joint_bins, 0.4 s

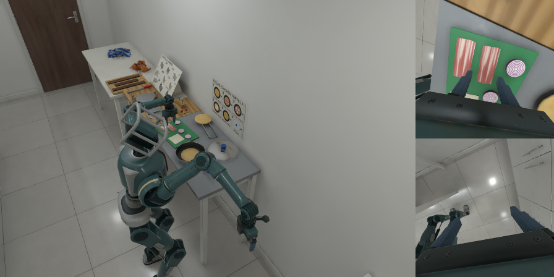R joints 133 8 116 85 41 69 107, 374 -562 183, 0 0 -100, 0 -100 0, 110. L joints 84 90 -85 81 -90 90 -83, 362 604 66, -1 0 -100, 96 27 -1, 55. Torso joints 406. Base. Camera -101 -1208 1439, 30 71 -64, 92 -39 1

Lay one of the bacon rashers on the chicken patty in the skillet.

128 128 128 128 128 128 128 255 127 127 128 121 129 127 128 128 128 128 128 128
